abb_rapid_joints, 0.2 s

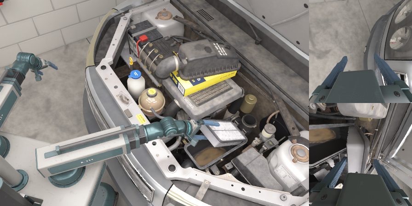R joints 58 20 12 -7 -30 -90, 377 -720 997, 41 -77 -49, 36 -36 86, 80. L joints 6 5 34 0 -60 28, 606 223 908, 50 5 -86, 49 -84 24, 80. Torso joints 625. Camera -268 -589 2014, 58 12 -80, 23 -97 2
T_ROB_R: MoveAbsJ [58.0,19.9,12.0,-7.4,-29.5,-90.1], vmax, fine, tool0;
T_ROB_R: g_MoveTo 80.0;
T_ROB_L: MoveAbsJ [5.6,4.7,33.8,0.2,-59.7,27.7], vmax, fine, tool0;
T_ROB_L: g_MoveTo 80.0;
Set_torso [624.6];

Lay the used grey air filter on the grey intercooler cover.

T_ROB_R: MoveAbsJ [55.5,22.7,14.7,-18.4,-33.4,-80.1], vmax, fine, tool0;
